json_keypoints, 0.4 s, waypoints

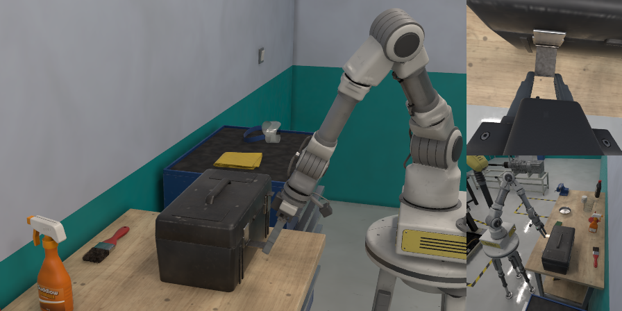R 389 177 103, 40 1 -91, 2 -100 0, 34. Camera 77 1450 742, 29 -91 -30, -95 -30 0
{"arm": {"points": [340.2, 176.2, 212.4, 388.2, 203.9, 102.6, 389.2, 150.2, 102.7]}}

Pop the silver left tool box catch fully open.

{"arm": {"points": [341.2, 176.7, 208.8, 388.2, 211.9, 98.5, 389.4, 142.2, 98.8]}}
